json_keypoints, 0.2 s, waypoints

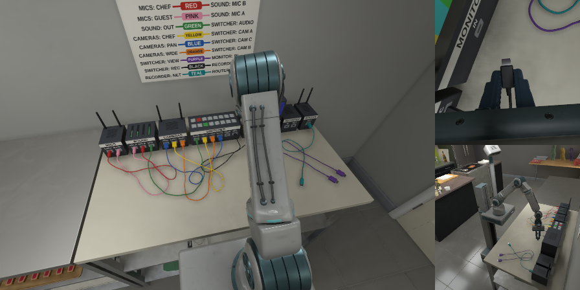R 606 -181 88, 18 -39 -90, -90 -45 1, 16. Base. Camera 1 135 737, 66 -13 -74, -20 -98 0
{"arm": {"points": [584.0, -134.2, 196.7, 621.8, -172.9, 88.0, 589.8, -188.8, 88.4]}, "base": [0.0, 0.0, 0.000]}

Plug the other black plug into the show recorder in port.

{"arm": {"points": [548.2, -237.2, 216.9, 594.1, -261.0, 108.1, 581.8, -277.0, 108.3]}, "base": [-0.3, 0.0, 0.001]}
